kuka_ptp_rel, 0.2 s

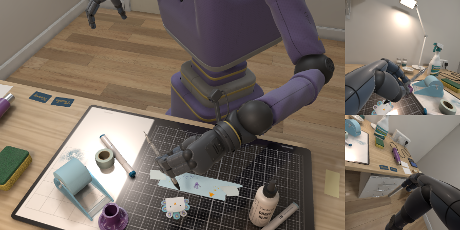R joints 101 12 -92 117 53 -98 103, 458 13 900, 0 0 -100, 100 0 0, 83, tips 17 -11 104, 26 92 107, 7 92 107. L joints -3 44 27 97 71 -28 28, 535 546 850, 69 -46 -55, -68 -67 -30, 3, tips 17 -31 105, 26 -49 106, 7 -49 106. Torso joints 239. Camera 697 884 1338, -34 -64 -69, -88 47 0

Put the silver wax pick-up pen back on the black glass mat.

L: PTP_REL {A1 -2.84, A2 3.26, A3 0.43, A4 1.38, A5 4.51, A6 -2.06, A7 -6.27}
L: GRIP(0.0)
L: SET_thumb({thumb_x -0.8, thumb_y 1.2, thumb_z 1.1})
L: SET_middle({middle_x 0.0, middle_y 1.1, middle_z -0.1})
